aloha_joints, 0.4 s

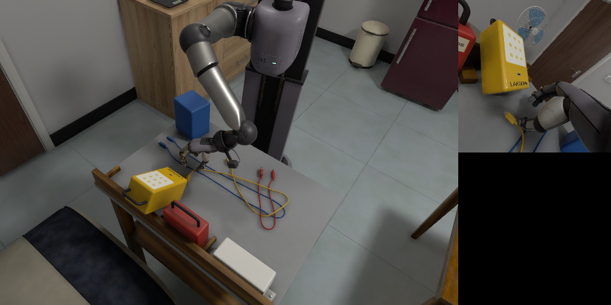R joints 103 6 50 83 75 99 -25, 542 -92 68, 21 -27 -94, 18 -93 31, 32, tips 13 15 105, 20 59 105, 5 59 105, -8 34 56. Torso joints 707. Base. Camera 1082 192 788, -65 -20 -73, -37 93 7
[1.792, 0.110, 0.871, 1.448, 1.310, 1.725, -0.432, 0.39, 0.013, 0.015, 0.105, 0.020, 0.059, 0.105, 0.005, 0.059, 0.105, -0.008, 0.034, 0.056, 0.707, 0.000, 0.000, 0.000]

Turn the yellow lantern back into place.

[1.829, 0.125, 0.886, 1.488, 1.329, 1.749, -0.432, 0.33, 0.013, 0.019, 0.105, 0.020, 0.059, 0.105, 0.005, 0.060, 0.105, -0.008, 0.034, 0.056, 0.707, 0.000, 0.000, 0.000]
